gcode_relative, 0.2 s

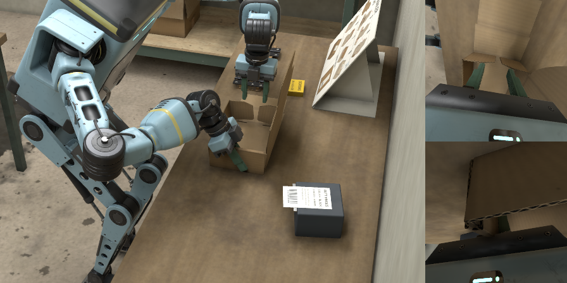R 540 -213 23, 54 4 -84, -6 100 1, 10. L 503 9 98, 0 0 -100, 100 6 0, 49. Base. Camera 920 -1525 1119, -27 75 -60, 94 34 0

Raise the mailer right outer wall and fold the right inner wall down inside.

T1 G91 G1 X1.9 Y0.6 Z23.7 A0.3 B0.3 C0.0 S1.9
T2 G91 G1 X1.7 Y27.4 Z5.7 A0.0 B-0.1 C17.0 S8.8
